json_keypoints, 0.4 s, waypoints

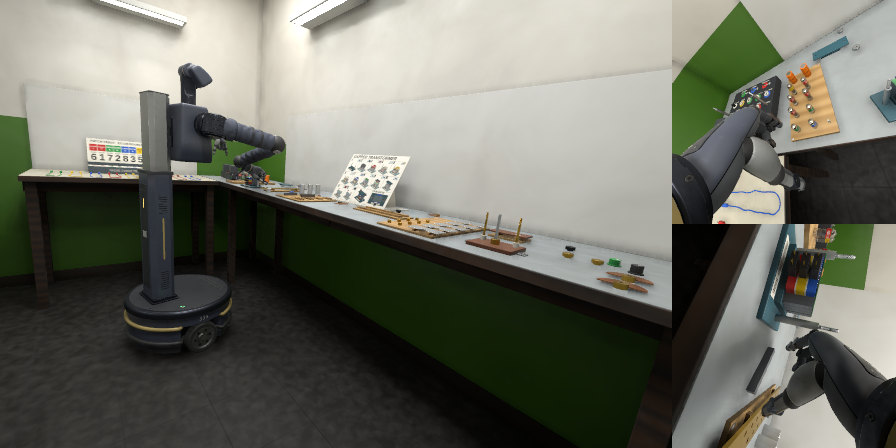R 531 -27 863, 62 -54 -57, 66 76 -1, 66, tips 15 -8 124, 15 101 125, 6 43 74, -10 40 66, -22 39 59. L 454 395 1027, 0 0 -100, -99 -15 0, 62, tips 15 5 125, 15 -99 126, 6 -44 74, -10 -40 66, -21 -39 60. Base. Camera -721 -1656 1025, 76 62 -19, 64 -76 8
{"right": {"points": [456.4, 37.8, 931.3, 502.8, -59.7, 863.7, 558.9, 5.0, 863.1], "thumb": [15.2, -8.4, 124.0], "index": [14.9, 101.3, 125.1], "middle": [6.2, 43.2, 73.8], "ring": [-9.9, 39.9, 65.7], "little": [-21.7, 39.4, 59.1]}, "left": {"points": [453.9, 395.7, 1147.0, 413.5, 389.2, 1027.0, 494.5, 401.3, 1027.0], "thumb": [14.6, 5.5, 124.5], "index": [14.9, -99.2, 125.6], "middle": [6.2, -43.6, 74.0], "ring": [-9.8, -40.1, 65.9], "little": [-21.0, -38.7, 59.9]}, "base": [0.0, 0.0, 0.000]}

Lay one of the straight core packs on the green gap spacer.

{"right": {"points": [489.9, 7.8, 968.7, 504.9, -64.5, 864.1, 563.0, 3.4, 863.7], "thumb": [15.2, -11.4, 123.0], "index": [14.9, 105.2, 124.2], "middle": [6.2, 43.2, 73.9], "ring": [-9.9, 39.9, 64.5], "little": [-21.6, 39.4, 59.1]}, "left": {"points": [453.7, 395.2, 1147.3, 413.6, 388.9, 1027.3, 493.9, 400.9, 1027.3], "thumb": [14.7, 5.0, 124.5], "index": [15.0, -98.8, 125.5], "middle": [6.2, -43.6, 74.1], "ring": [-9.8, -40.0, 65.9], "little": [-20.8, -38.7, 59.9]}, "base": [0.0, 0.0, 0.001]}
